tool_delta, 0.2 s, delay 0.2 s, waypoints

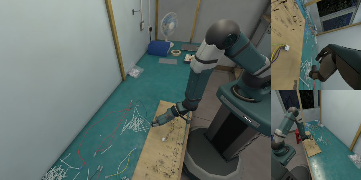R 63 686 436, -49 81 30, -78 -26 -57, 11, tips 17 28 106, 17 65 108, 6 44 74. Camera 775, -6 68 74, 100 8 0

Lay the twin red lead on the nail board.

R439489531501503533499t500502500i500499500m500500500
